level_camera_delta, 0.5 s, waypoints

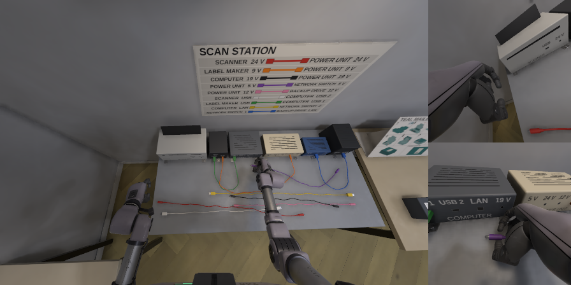R 269 935 245, -44 89 13, 46 10 88, 10, tips 15 29 109, 22 64 110, 5 43 74, -11 40 66, -27 38 59. L -334 767 73, -2 99 10, 20 10 -98, 13, tips 16 -27 108, 23 -66 109, 5 -43 74, -11 -40 66, -27 -38 59. Base. Head 0 66. Camera 934, 0 91 41, 100 0 0

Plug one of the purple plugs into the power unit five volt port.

R500502500500500500493t500505500i499495500m500500500r500500500l500500499 L500500500500500500499t499500500i500500500m500500499r500500500l500500500
